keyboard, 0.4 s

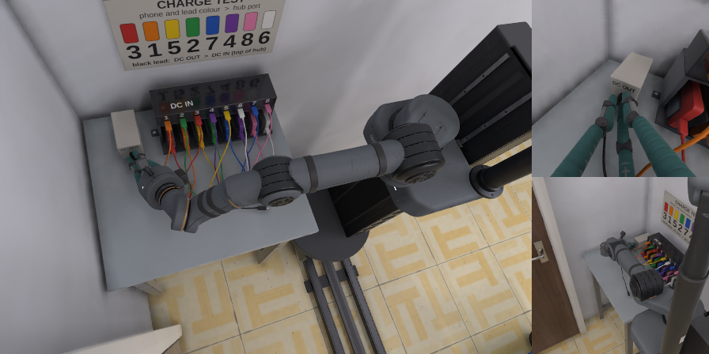R -218 917 419, -56 48 67, 27 -66 70, 13. Base. Camera 960, 16 91 39, 99 -17 0

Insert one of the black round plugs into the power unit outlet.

> d3 s13 x13 B 0 0 -0.1
